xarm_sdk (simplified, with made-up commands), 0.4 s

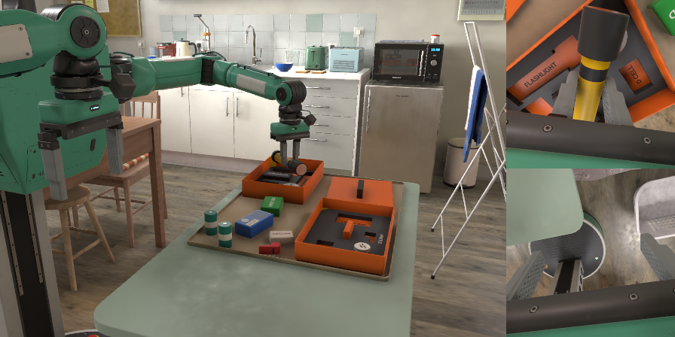R 432 -254 291, 0 0 -100, 0 -100 0, 110. L 503 505 106, 1 -1 -100, -70 -72 0, 28. Base. Camera 895 -741 510, -36 88 -31, 93 38 0
right.set_servo_cartesian([431.6, -254.2, 290.9, 180.0, 0.1, 0.0])
right.set_gripper_position(850)
left.set_servo_cartesian([503.1, 505.0, 106.4, -179.9, -1.0, -44.2])
left.set_gripper_position(215)
base.move(0.0, 0.0, 0.0)

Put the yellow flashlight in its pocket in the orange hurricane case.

right.set_servo_cartesian([431.3, -254.3, 291.0, 179.9, 0.1, 0.0])
left.set_servo_cartesian([514.0, 539.9, 103.1, -179.6, -1.0, -62.0])
left.set_gripper_position(192)
